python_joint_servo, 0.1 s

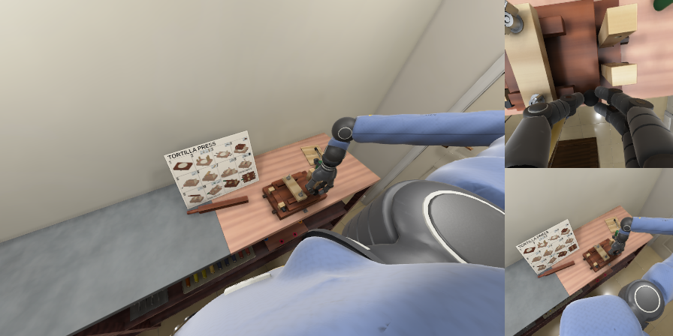R joints 93 96 -116 131 -72 -15 -132, 374 -566 980, -1 0 -100, -27 -96 0, 17, tips 0 -20 177, 15 20 179, -15 20 179. Torso joints 889. Base. Head -30 49. Camera 120 -49 1702, 57 -32 -75, -50 -87 0
arm.servo_j([1.616, 1.672, -2.030, 2.281, -1.257, -0.268, -2.298])
arm.gripper.move(0.017)
arm.move_thumb(0.000, -0.020, 0.177)
arm.move_index(0.015, 0.020, 0.179)
arm.move_middle(-0.015, 0.020, 0.179)
torso.move(0.889)
base.move(0.000, 0.000, 0.000)
head.move(-0.520, 0.850)

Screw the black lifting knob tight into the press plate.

arm.servo_j([1.593, 1.670, -2.009, 2.277, -1.250, -0.264, -1.953])
arm.gripper.move(0.002)
arm.move_thumb(0.000, -0.015, 0.174)
arm.move_index(0.015, 0.014, 0.177)
arm.move_middle(-0.015, 0.015, 0.177)
